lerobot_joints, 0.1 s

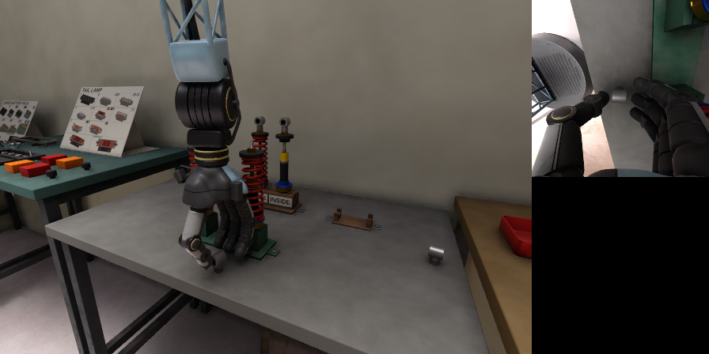R joints 0 38 3 130 -8 12 24, 541 18 46, 0 0 -100, 97 -26 0, 37, tips 0 -31 176, 30 29 178, 0 29 178, -30 30 178. Torso joints 509. Camera 141 -244 343, 89 35 -30, 37 -93 0
{"j1.pos": 0.1, "j2.pos": 38.1, "j3.pos": 2.5, "j4.pos": 129.9, "j5.pos": -7.7, "j6.pos": 12.1, "j7.pos": 24.4, "grip.pos": 25, "thumb_x.pos": 0.0, "thumb_y.pos": -31.3, "thumb_z.pos": 175.9, "index_x.pos": 30.3, "index_y.pos": 29.4, "index_z.pos": 178.1, "middle_x.pos": 0.0, "middle_y.pos": 29.4, "middle_z.pos": 178.2, "ring_x.pos": -30.3, "ring_y.pos": 29.8, "ring_z.pos": 178.2, "t1.pos": 509.3}

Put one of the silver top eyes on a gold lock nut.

{"j1.pos": -0.3, "j2.pos": 39.5, "j3.pos": 2.1, "j4.pos": 129.7, "j5.pos": -7.7, "j6.pos": 10.7, "j7.pos": 24.5, "grip.pos": 20, "thumb_x.pos": 0.0, "thumb_y.pos": -26.3, "thumb_z.pos": 175.9, "index_x.pos": 30.3, "index_y.pos": 24.4, "index_z.pos": 178.1, "middle_x.pos": 0.0, "middle_y.pos": 24.4, "middle_z.pos": 178.2, "ring_x.pos": -30.3, "ring_y.pos": 24.8, "ring_z.pos": 178.2, "t1.pos": 509.5}
